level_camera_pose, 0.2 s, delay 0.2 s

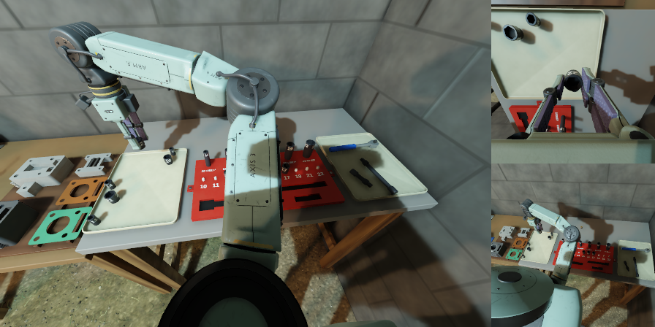R -331 339 420, 0 100 1, -13 -1 99, 29. Base. Camera 459, 0 73 69, 100 0 0
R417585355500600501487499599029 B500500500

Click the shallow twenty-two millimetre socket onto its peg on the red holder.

R447585354500600500487500599000
